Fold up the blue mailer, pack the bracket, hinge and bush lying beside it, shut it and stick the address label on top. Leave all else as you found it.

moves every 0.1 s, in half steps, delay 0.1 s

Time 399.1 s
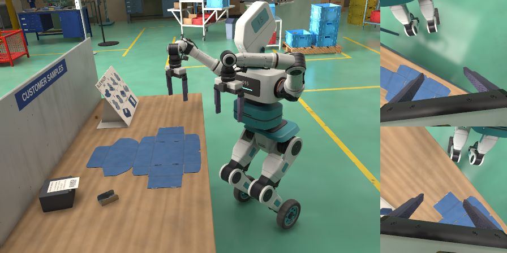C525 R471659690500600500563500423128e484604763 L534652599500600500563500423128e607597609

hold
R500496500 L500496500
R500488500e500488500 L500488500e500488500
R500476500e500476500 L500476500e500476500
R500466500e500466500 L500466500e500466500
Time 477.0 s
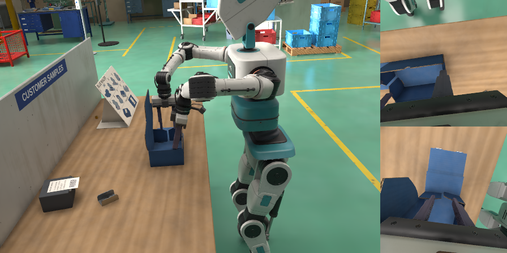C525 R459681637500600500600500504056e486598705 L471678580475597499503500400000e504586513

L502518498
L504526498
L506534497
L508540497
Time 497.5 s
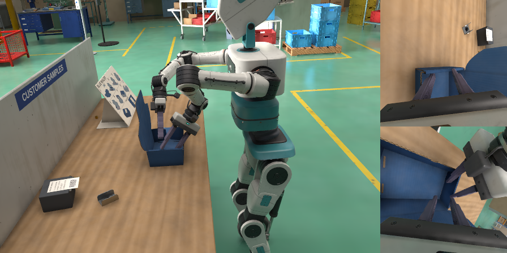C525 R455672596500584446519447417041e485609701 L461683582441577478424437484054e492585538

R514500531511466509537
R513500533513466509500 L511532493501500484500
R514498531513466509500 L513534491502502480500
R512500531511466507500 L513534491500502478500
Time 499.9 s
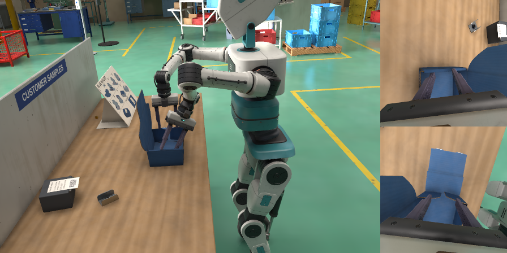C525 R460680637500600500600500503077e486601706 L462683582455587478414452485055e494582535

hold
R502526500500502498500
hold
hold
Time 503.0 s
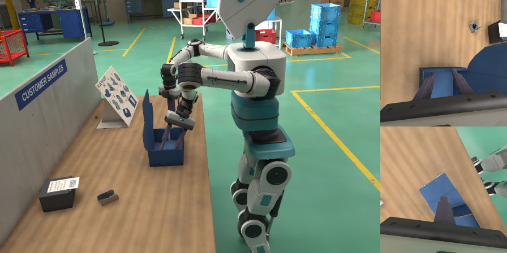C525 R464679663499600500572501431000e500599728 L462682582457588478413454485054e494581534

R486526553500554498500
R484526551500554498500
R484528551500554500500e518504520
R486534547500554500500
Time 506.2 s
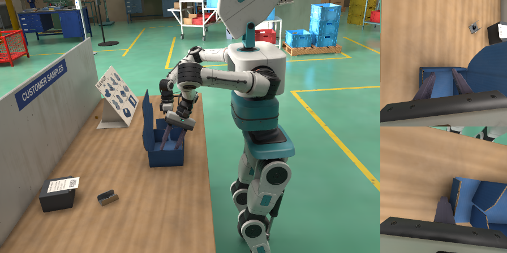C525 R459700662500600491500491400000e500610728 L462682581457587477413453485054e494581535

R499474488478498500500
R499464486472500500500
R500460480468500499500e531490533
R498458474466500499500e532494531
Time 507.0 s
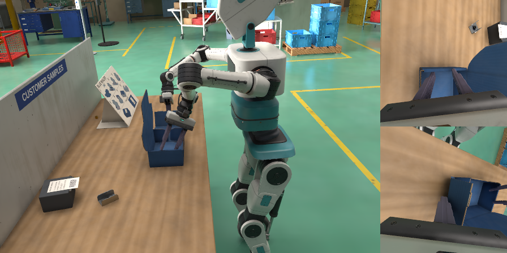C525 R460686652500585448501448415000e511610738 L462682581457587477413453485054e494581535

R499478468466500499500
R498484474470500500540
R497492486482500501540
R496498498492500501540
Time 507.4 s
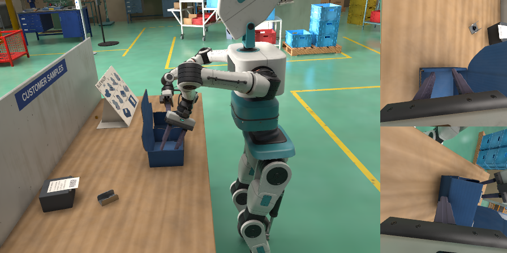C525 R460681646501571430501430429000e514615740 L462682581457587477413453485054e494581535

R498500500498500500540
R498500500500500498540
R500502498500500500535
hold
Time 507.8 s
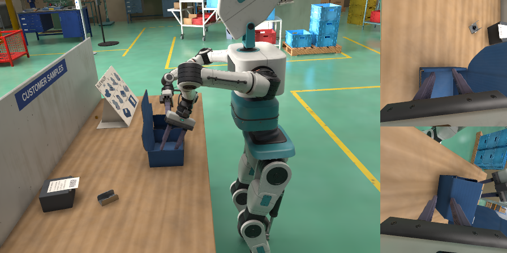C525 R459681646501570429501429430053e515616740 L462682581457587477413453485054e494581535

R498504500
hold
hold
hold
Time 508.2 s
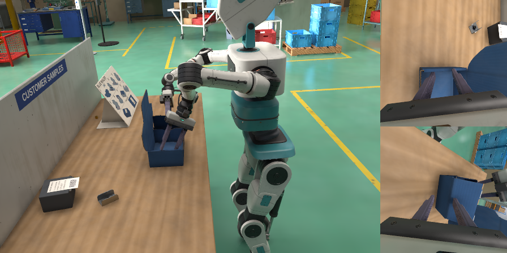C525 R459681646500570428501428430060e515616740 L462682581457587477413453485054e494581535

hold
R500504472514500499500
R500502446528500498500
R501498442534498499500e434466450
R500496452534500499500e434458444
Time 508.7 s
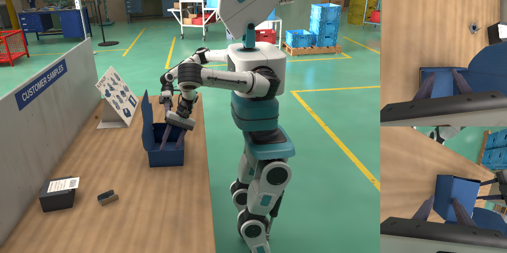C525 R460681639501579438501438421059e510614736 L462682581457587477413453485054e494581535

R500500456534500501500
R499508464536500501500
R498516474536500501500
R497522484536500505497
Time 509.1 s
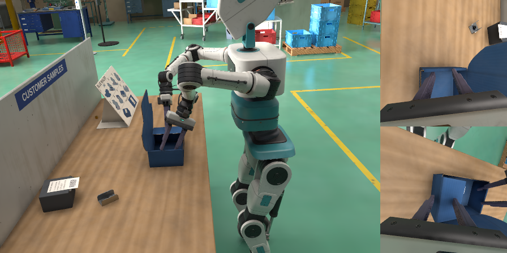C525 R460681631500592461501461408060e496606724 L462682581457587477413453485054e494581535

R499524492535500511500
R498524500533502517494
R500524502528504522500
R500524502524504526500
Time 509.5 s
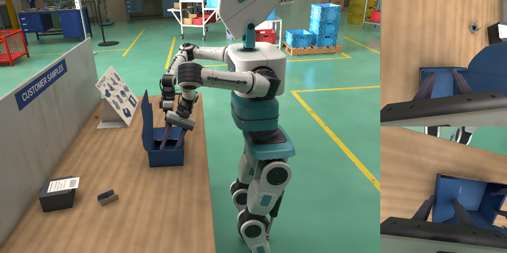C525 R460685630490598486502486401055e488601710 L462682581457587477413453485054e494581535

R502524502518502530492
R503526506514502531490
R506526502507502533493e490504471
R507524507503502534490e493514481
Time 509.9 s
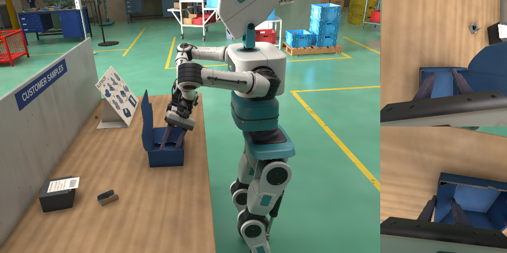C525 R460689631466594500501500400041e485599702 L462682581457587477413453485054e494581535

R509520515501500534490e496524496
R508514523500500530500e500526502
R502508520501500518500
hold
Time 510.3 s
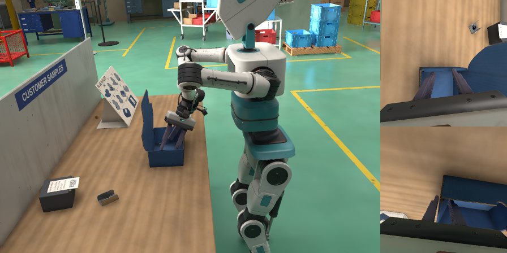C525 R461692634443582500501500400032e484602699 L462682581457587477413453485054e494581535

R501506510502502498500
R501504510502502498468
hold
hold
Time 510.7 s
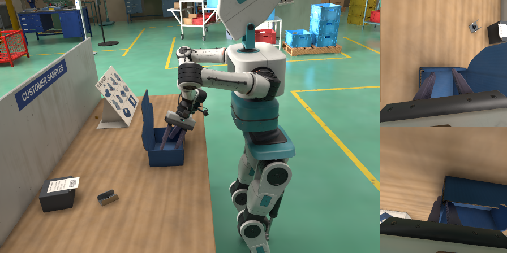C525 R462692636442581500500500400010e484603700 L462682582457588477413454485054e494581535

R498504496
hold
hold
hold
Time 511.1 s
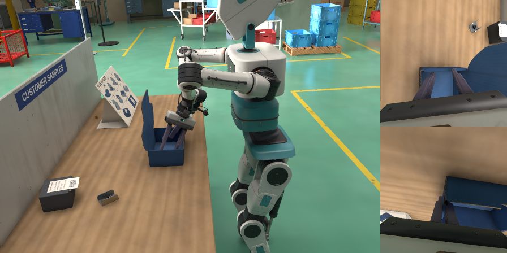C525 R462692636442581501500501400008e485603700 L462682582457587477413453485054e494581535

hold
hold
hold
L506522498
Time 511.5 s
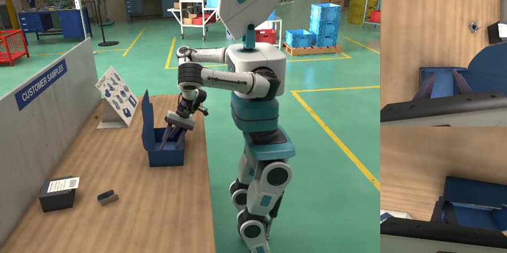C525 R462692636442581501500501400008e485603700 L462682582457588477413453485054e494581534

L502504502
L500482506505498490500e507480493
L497462518511488493500
L496450528512476495474
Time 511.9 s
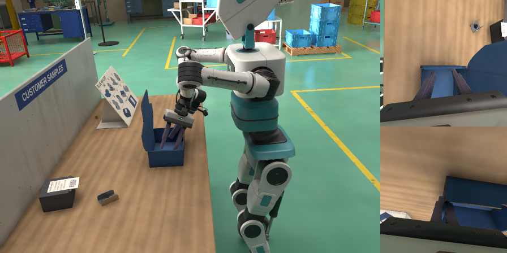C525 R461692635442581500500501400008e484603700 L462679583461590479411458483052e495580534

L497462536515470493500
L499476540517466493460
L501486542519462493460
L500490546519462493473
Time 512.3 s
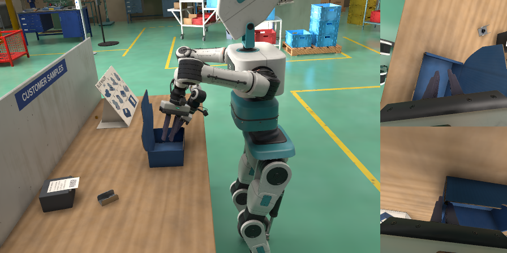C525 R461692635442581500500501400008e484603700 L462672591471594482417465457016e495577535

L498494546519464493500
L498496544519464493500e493508517
L496498544519464491500e492508519
L494498546519464491500
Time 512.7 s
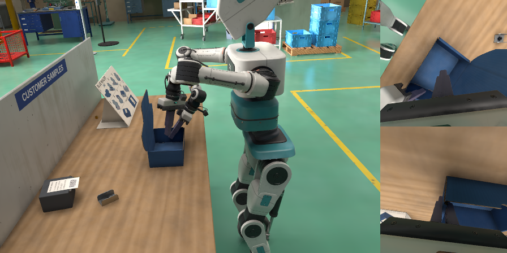C525 R461692635442581500500501400008e484603700 L462670601480597488431477431000e493579539

L492500546519464493500
L490500545519464493500
L490500545519464493500
L490500545519464493500
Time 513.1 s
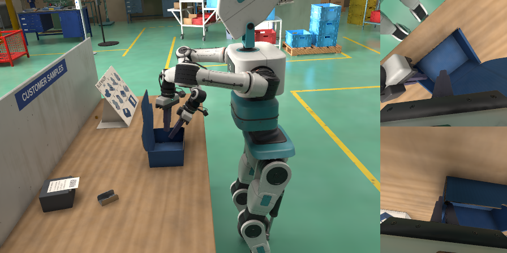C525 R461692635442581500500501400008e484603700 L460670609487599496450490414000e491583543

L490502545519462493500
L488502543519462493500
L488500545519464493500e497508512
L488502545519466493500
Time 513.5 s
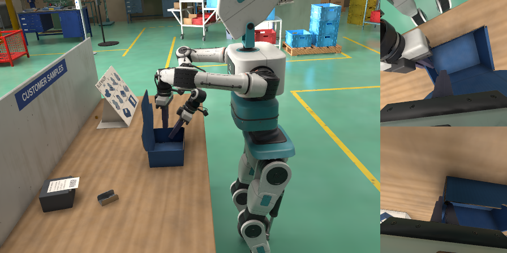C525 R461692635442581500500501400008e484603700 L458670621492599509480507402000e490587546

L487508555514472495500
L487518563510482497500
L490534549504492498500
L494544526502498500500
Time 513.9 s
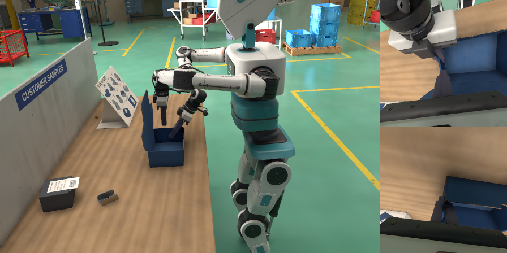C525 R461692635442581500500501400008e484603700 L455673633494598517498517401000e489590553

L497540508
L502532498
L504536494e500506496
R500504500500500498508 L507544493e500510498
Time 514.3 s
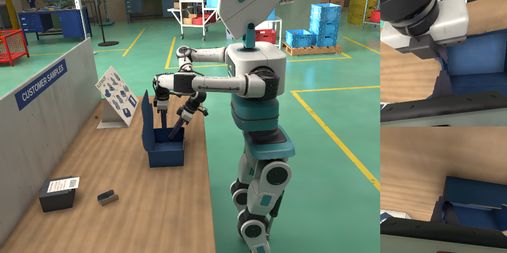C525 R461692635442581500500501400008e484603700 L455678635493598518498518402000e488595556

L507550491
L509554489
hold
hold
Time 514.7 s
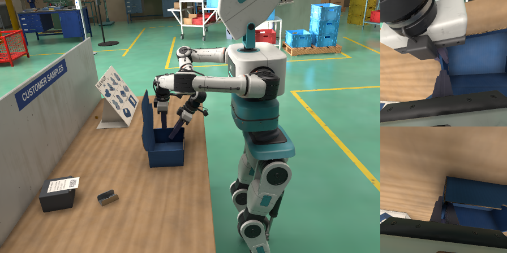C525 R462693635442582500500501400009e484603700 L455679634493598520498520402000e488594555

hold
hold
hold
R500498502500500500510 L509550491
R500498504500500500513
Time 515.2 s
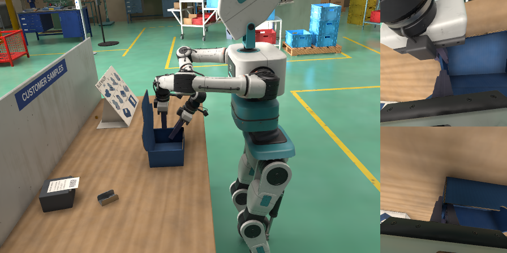C525 R462693635442582500500501400009e484604700 L455679635492598520499520402000e488594554

hold
R498500502
hold
R496500500500500500504 L509548491
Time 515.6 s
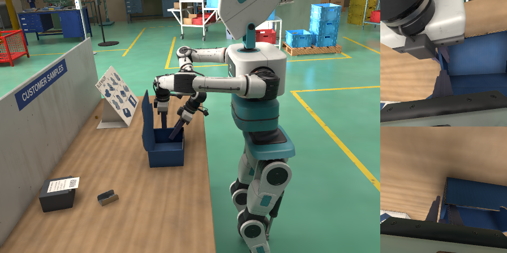C525 R462692635442582500500501400022e485604700 L455679635492598520499520402000e488595554

R496500500 L504532494
L502516500
L500512500
R498500498
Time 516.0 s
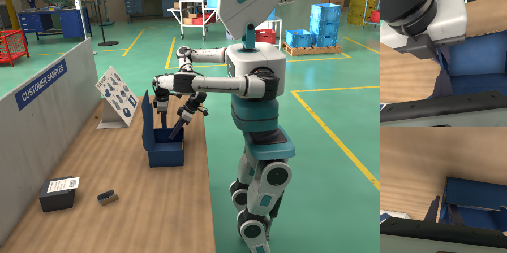C525 R462692635442582500500501400026e485604700 L455679635494598518499518402000e488595555

hold
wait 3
R500502502
hold
R500502502
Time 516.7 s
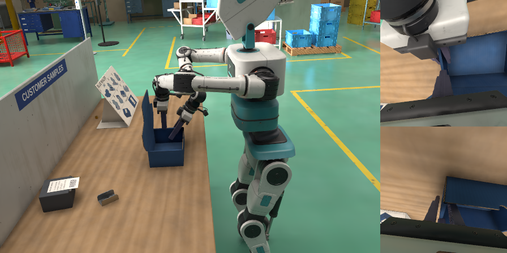C525 R462692635442582500500501400026e484603700 L455679635494598518498518402000e488595556

R500502502
hold
hold
L503476484500494500500
R500496500 L507444462500488498500
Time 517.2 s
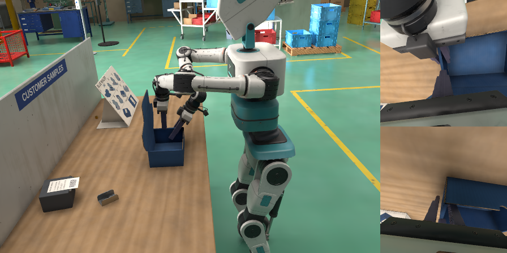C525 R462692635442582500500501400026e485603700 L455679634494598517499517402000e488594556

R512460499 L511440435502484498500e512456431
R524426500 L517464409502482496500e519464409
R528412500500500496500 L520480397502482494500e526478398
R524414502499500492500 L521486395502484494500e535488394
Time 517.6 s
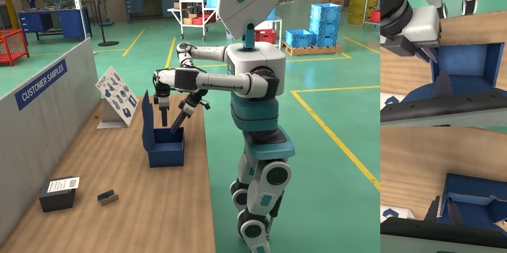C525 R465682635443582500501500400026e485598702 L458668618493598518512519403000e491586541

R513420509495498484500 L521486395502486496500e540492401
R505430518492496473500 L521488395502486496500e548496404
R496436524490494469500 L521490395502486496500e556498406
R490440525491494467526 L521490395502486496500e561500413
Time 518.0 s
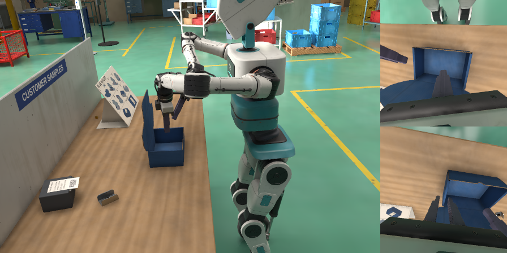C525 R468664638456589495503496400026e491586712 L462665595493598521524522405000e500585519

R490440527489494467500 L521490395502484496500e567504419
R493440532488494469500 L521490395502484496500e572508424
R495438536488494471500 L521490395500484496500e574510432
R495438536486494469500 L521490395500484496540e575510442
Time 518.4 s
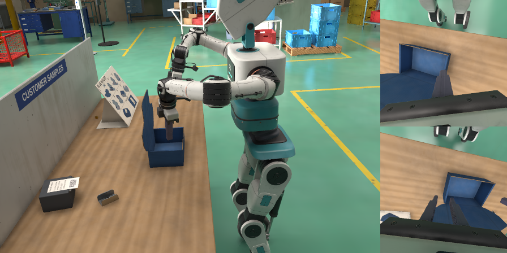C525 R466650645478597485505486401049e501583725 L467663572493597523535524409000e515586500

R495436538486494469500 L521490395500484496540
R495438536488494471500 L523490395498484496540
R498462522493496483500 L525490396498482498540
R499490508498498494500 L525490396498482498540
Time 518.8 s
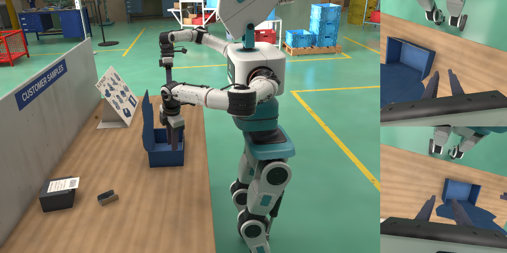C525 R464637652500597475505475403052e506583731 L472660549492597522547523415041e533589487

L527490396498482496536
L527490396496482496500
L529492396496480496500
L529490396496480496500
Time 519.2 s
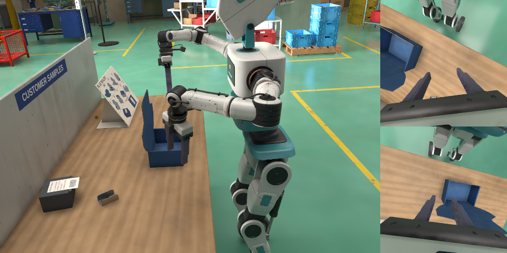C525 R464636653502597475505475403052e506583731 L478658526491598520559521422084e550595481

L531490396494480496500
R500500500 L533490396494480496500
L535490396494480496500
L535490396493480493500
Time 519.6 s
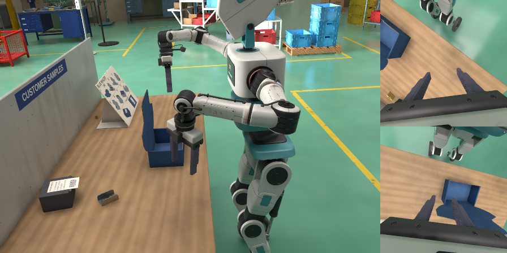C525 R464636653502597475505475403052e506583731 L485656503491598516571518432084e563601479

L535490396493480493500
L536490399495478494500
L538490399493478493500
Re500498500 L536490399493478493500e512512501
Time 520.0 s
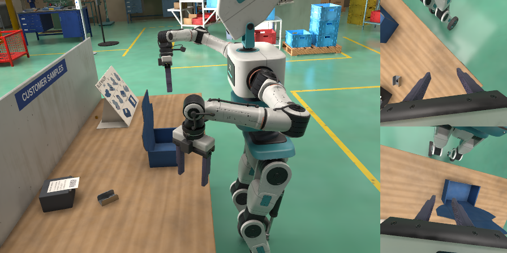C525 R464636653502597475505475403052e506583731 L493653480493599511582512444084e570604479

L536490399493478493500
L537490397492480495500
L539490397493480493500
L538488399493478493500
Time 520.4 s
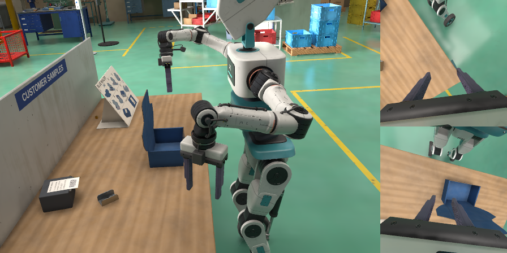C525 R464636653502597475505475403052e506583731 L502651457496600506590506457084e572605480

L536488399491478493500
L536490405491480493500
L521494442494488496500
L504498480
